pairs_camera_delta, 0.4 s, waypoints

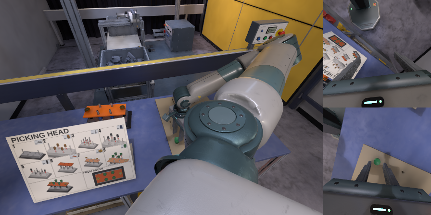R 84 143 776, 0 71 70, -48 -62 62, 44. L -467 261 239, 0 71 70, -46 62 -63, 128. Base. Head -62 45. Camera 721, 0 -71 -70

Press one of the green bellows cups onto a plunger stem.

R: position x=-2 y=+20 z=+17 | L: position x=+0 y=+0 z=+0 rotation rx=+0.1 ry=+0.0 rz=+0.0 | base forward=+0 left=+0 turn_left=+0.0
